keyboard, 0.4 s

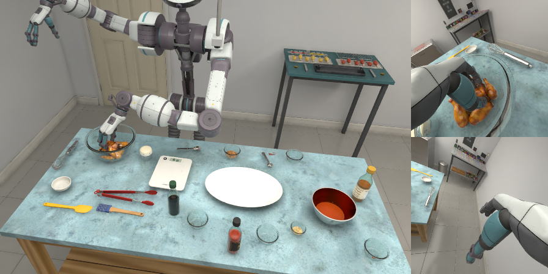R -861 611 1648, 0 100 -1, -54 -1 -84, 119, tips 21 -14 152, 30 130 154, 6 130 155. L -480 1006 1249, -16 99 7, 42 0 91, 38, tips 22 -30 153, 30 -94 154, 5 -84 155. Base. Camera 1060, 2 61 79, 100 -3 0

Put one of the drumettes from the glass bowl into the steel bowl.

L> d1 r48 w4 k1 l1 x17 thumb 0 2 0 index 0 -1 0 middle 1 0 1
